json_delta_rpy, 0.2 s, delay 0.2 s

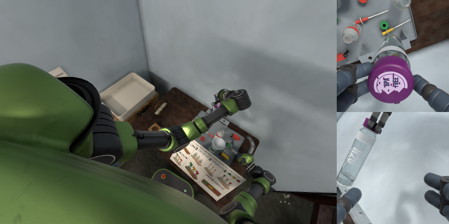R 544 -233 277, 78 56 27, 28 -71 65, 76, tips 0 -47 145, 12 46 147, -12 46 146. L 651 -25 380, 26 -1 -97, 57 81 15, 43, tips 0 29 144, 12 -31 146, -12 -30 146. Base. Camera 94 32 1043, 45 26 -86, 50 -87 0

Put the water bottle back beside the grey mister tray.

{"right": {"grip": 0.61}, "left": {"position": {"x": 21.2, "y": 40.3, "z": -19.3}, "rotation": {"roll": 0.2, "pitch": 3.0, "yaw": -4.4}, "grip": 0.22}}
